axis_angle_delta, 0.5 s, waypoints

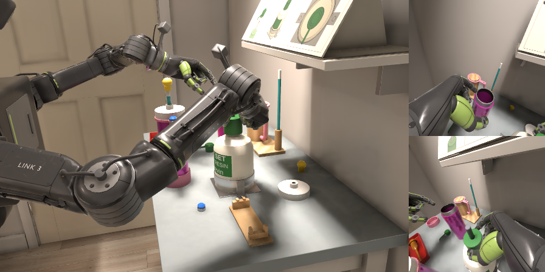R 606 -69 186, -27 68 -68, 94 35 -2, 26, tips 14 17 124, 18 73 125, 6 43 71, -10 40 63, -21 39 57. L 578 112 236, 56 -45 -69, -68 -73 -7, 40, tips 14 -9 124, 15 -85 125, 6 -43 74, -10 -40 66, -21 -39 60. Base. Camera 382 -857 446, 17 92 -34, 98 -20 -5

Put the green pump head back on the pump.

right position: -0.5 0.2 -0.1; rotation: -0.01 -0.02 -1.00 42.5; gripper: 1.0; thumb: 0.5 3.8 -1.2; index: 0.2 -3.3 -1.2; middle: 0.0 0.0 -0.6; ring: 0.0 0.0 -0.5; little: 0.1 0.0 -0.3
left position: -1.4 5.9 -5.7; rotation: 0.24 0.38 0.89 8.7; gripper: 4.1; thumb: 0.0 0.0 0.0; index: 0.0 0.0 0.0; middle: 0.0 0.0 0.1; ring: 0.0 0.0 0.0; little: 0.0 0.0 -0.1
base: 0.0 0.0 0.0
